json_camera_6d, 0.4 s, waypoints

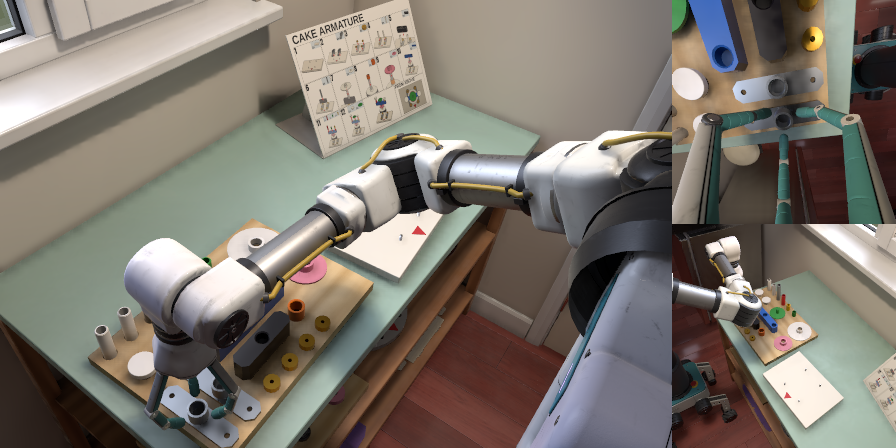R -207 273 824, -7 72 69, 29 67 -68, 44, tips 0 -28 200, 25 14 200, -25 14 199. Base. Camera 830, 7 -73 -69
{"arm": {"position": [-0.207, 0.273, 0.824], "rotation": [0.955, -0.153, 0.254, 0.289, 0.674, -0.680], "gripper": 0.044, "thumb": [0.000, -0.028, 0.200], "index": [0.025, 0.014, 0.200], "middle": [-0.025, 0.014, 0.199]}, "base": [0.000, 0.000, 0.000]}

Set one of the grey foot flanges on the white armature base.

{"arm": {"position": [-0.207, 0.279, 0.829], "rotation": [0.955, -0.153, 0.254, 0.289, 0.673, -0.681], "gripper": 0.043, "thumb": [0.000, -0.027, 0.200], "index": [0.023, 0.013, 0.200], "middle": [-0.024, 0.013, 0.199]}, "base": [0.000, 0.000, 0.000]}
